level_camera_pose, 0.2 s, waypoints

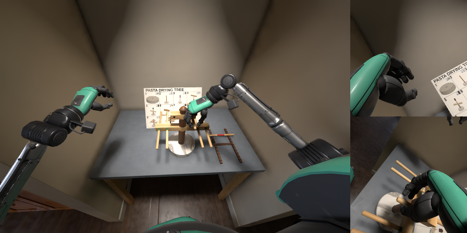R 93 381 376, 1 100 0, -100 1 -4, 19, tips 15 30 125, 24 64 126, 6 64 125, -10 40 63, -21 39 58. L -265 270 400, 20 63 75, -3 77 -63, 20, tips 15 -30 125, 21 -64 125, 4 -64 125, -12 -65 122, -28 -67 109. Base. Head -15 40. Camera 672, 0 67 74, 100 -1 0
R523595344501600500400501496019t500500500i500500500m500500500r500500500l500500500 L434567350520563575497577437020t500500500i500500500m500500500r500500500l500500500 B500500500 E500500

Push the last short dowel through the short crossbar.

R523591344r500500502l500500502 Lt500501500i500499500
